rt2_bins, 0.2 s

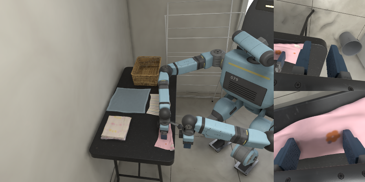R 703 -153 754, 0 0 -100, 74 67 0, 80. L 720 56 862, 0 0 -100, 71 70 0, 32. Camera 1287 515 1783, -41 -69 -60, -82 57 -9

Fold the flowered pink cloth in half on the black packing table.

0 124 124 141 128 128 119 53 128 128 128 128 128 128 169
